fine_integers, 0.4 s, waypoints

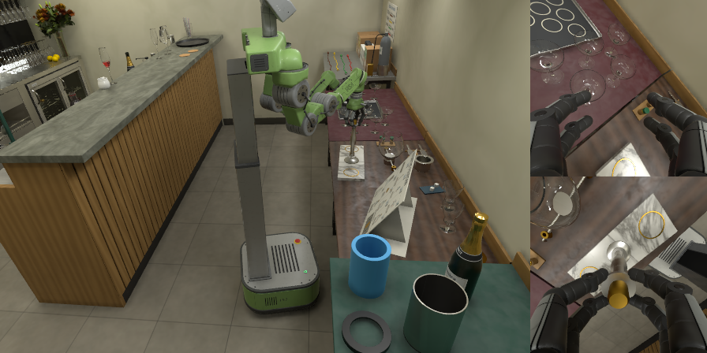R 475 175 244, 0 0 -100, -84 -54 0, 23, tips 19 -20 145, 18 20 145, -18 19 145, -18 -19 145. L 566 478 251, 68 18 -71, 56 -75 35, 70, tips 18 43 147, 18 -43 147, -18 -43 147, -18 43 147. Base. Camera -113 -1488 1022, 4 85 -53, 99 -10 -7
47543,17466,24445,27531,-15124,-17,2313,1887,-1954,14538,1842,1959,14538,-1842,1865,14508,-1842,-1858,14529,56553,47837,25112,26091,10661,11568,6999,1842,4317,14682,1842,-4282,14684,-1842,-4284,14684,-1842,4283,14684,0,0,0

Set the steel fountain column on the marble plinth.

47627,17488,23843,27538,-15144,-12,836,1788,151,13565,1942,-1232,12851,-1742,-1036,13107,-1742,1143,13028,56533,47828,25125,26079,10661,11568,7051,1842,4389,14707,1842,-4311,14686,-1842,-4311,14686,-1842,4312,14685,3,19,-1
